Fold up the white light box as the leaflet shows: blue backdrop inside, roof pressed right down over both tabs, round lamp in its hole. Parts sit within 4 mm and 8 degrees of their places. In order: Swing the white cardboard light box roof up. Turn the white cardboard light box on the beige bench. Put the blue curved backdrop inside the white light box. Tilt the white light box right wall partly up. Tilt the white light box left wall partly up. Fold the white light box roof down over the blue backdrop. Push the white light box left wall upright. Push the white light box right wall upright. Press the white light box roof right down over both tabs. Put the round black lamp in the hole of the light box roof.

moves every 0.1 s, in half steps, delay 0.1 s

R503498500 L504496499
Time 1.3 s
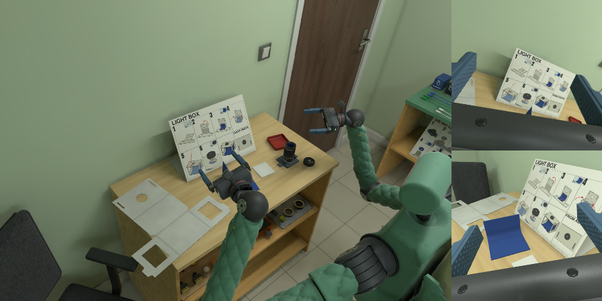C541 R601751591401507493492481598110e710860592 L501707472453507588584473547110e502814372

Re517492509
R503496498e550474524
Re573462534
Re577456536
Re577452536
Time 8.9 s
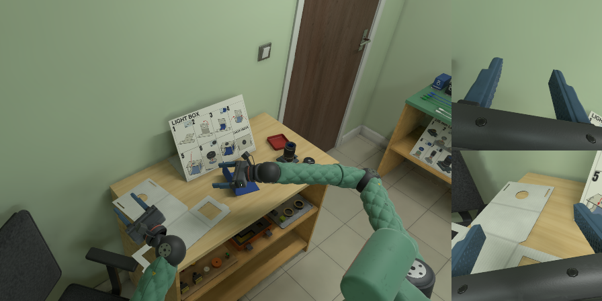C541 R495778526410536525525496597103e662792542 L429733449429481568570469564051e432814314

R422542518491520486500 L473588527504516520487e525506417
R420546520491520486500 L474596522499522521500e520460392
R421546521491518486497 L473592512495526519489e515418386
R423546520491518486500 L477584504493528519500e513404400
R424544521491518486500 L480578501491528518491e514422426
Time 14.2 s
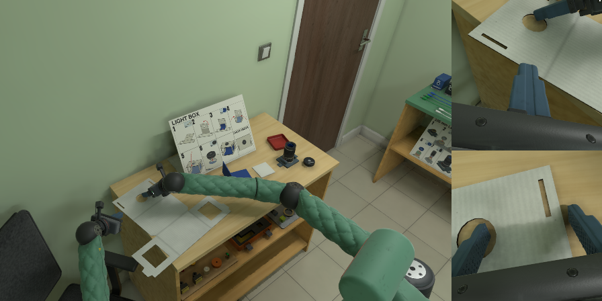C541 R430822547447571547566500575085e585795519 L406810500528550582595500468000e434827345

hold
R503502500500500500493
hold
R503502500500500500493
hold
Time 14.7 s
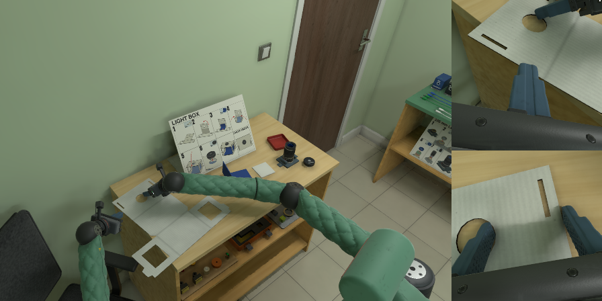C541 R430822547447570547566500575079e586795519 L406810500528550582595500468000e434827345

R503502500499500498493
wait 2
R504480499504500505500
R504458499509500511500
R507436496513500515500
R509430492513500515500
R511438494512500514500
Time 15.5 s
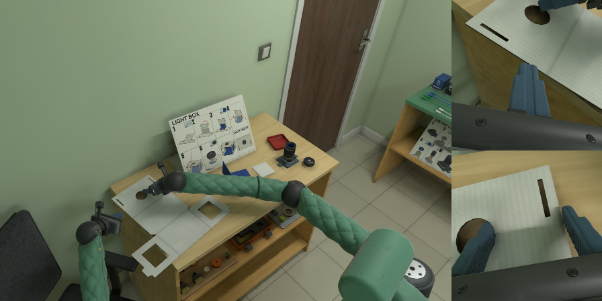C541 R430814547442563551566500575079e589793521 L406811500528550582595500468000e434827345

R506450495510498512500
R505472496
R503488497503500503500
hold
hold
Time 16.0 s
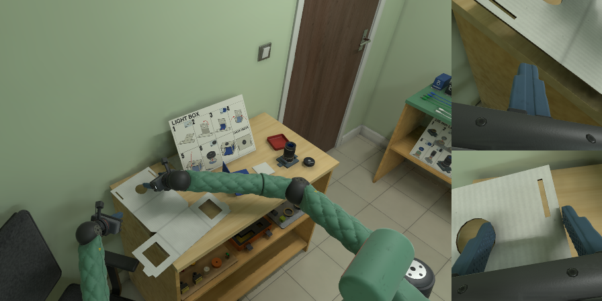C541 R431806546438556555566500575079e591792523 L406811500528550582595500468000e434827345

L507502515
L512510534
R503496500 L517518546
L516518541
L516508528
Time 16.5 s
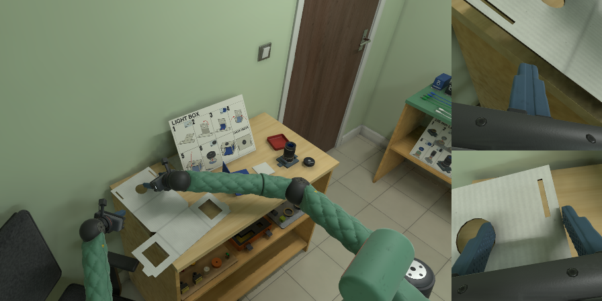C541 R431806546438556555566500575079e591792523 L408814507528550582595500468000e435829352

R503496497500500500518 L513496515
hold
hold
L502494499
R504494499
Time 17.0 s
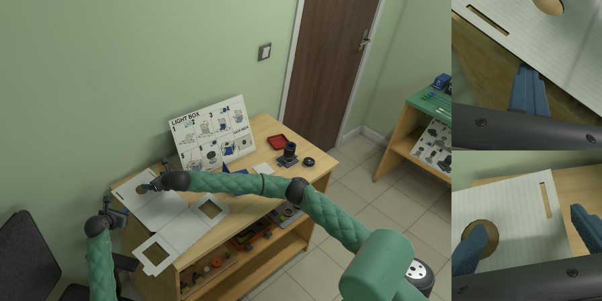C541 R431806546438556555566500575097e591792523 L410814510528550582595500468000e436829353

R512482493
R523468481500498500496
R542464465501490502500
R556470451500480503493
R563486448500470503495
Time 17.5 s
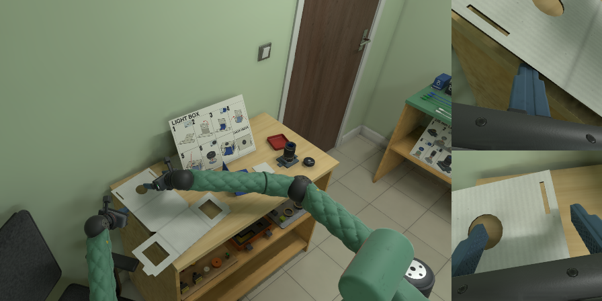C541 R439800540434555551561500579090e599791527 L410814510528550582595500468000e436829353

R562500446500464503493e572522531
R560508447501462504500e573524528
R562506443501462504495e573522525
R561506445501462504500e569522521
R562508443498462504495e571516519
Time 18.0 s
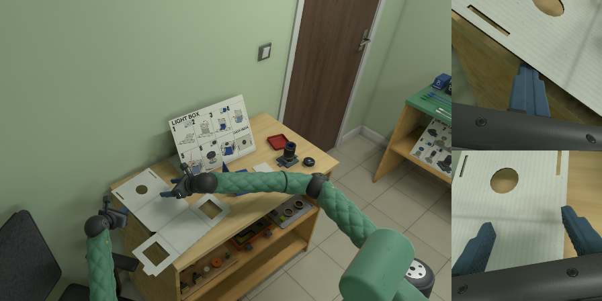C541 R454802525419552527532500595078e620795535 L410814510528550582595500468000e436829353

R563510445498462504500e569512518
R565508444501460504495
R565508444501460504500
R565508444500462503494
R565508444500462503500e560498510
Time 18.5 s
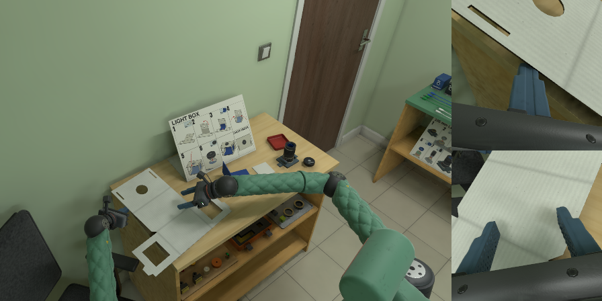C541 R470805511413550499499501600062e639797539 L410814510528550582595500468000e436829353

R566508442499460506495e556496508
R568514444499460506500
R562526449500464503500
R543544464500474503500 L503496500
R523558481
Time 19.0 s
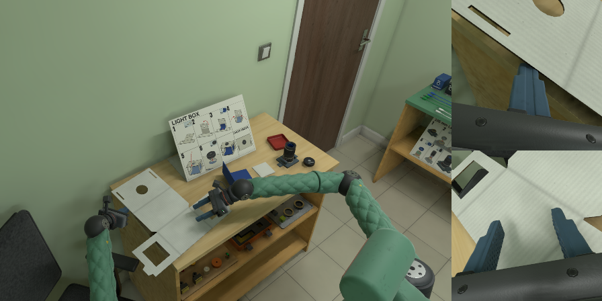C541 R484809499416547475471500596057e653799540 L410814510528550582595500468000e436829353

R509554492500494500500
R503536495
R503522497
R503516497
R503512500
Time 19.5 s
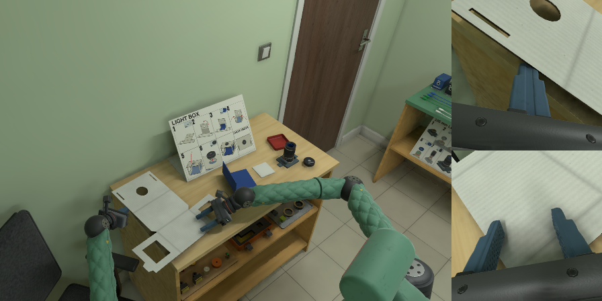C541 R486820498416547471467500594057e655804539 L410814510528550582595500468000e436829353

R502514499e493506498
hold
R500510500
hold
hold
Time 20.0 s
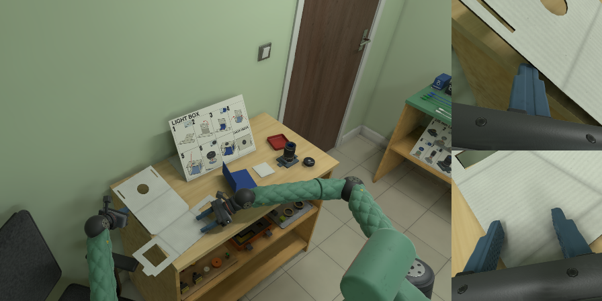C541 R486821498416546471467500594057e655804539 L410814510528550582595500468000e436829354

L508476501500502500500
L517456502500504500500
L531430490500508500500
L539418475500510500500
L551412461500514500500
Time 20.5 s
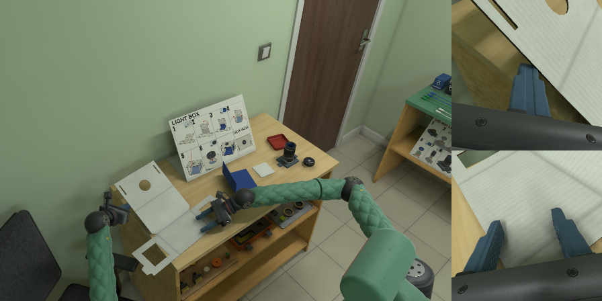C541 R486821498416546471467500594057e655804539 L415803508532550581593500463000e434825354

L558418454500514500500
L566430448500516500500
L573440444500516500500
L578452440500516500500
L583462437500516500500
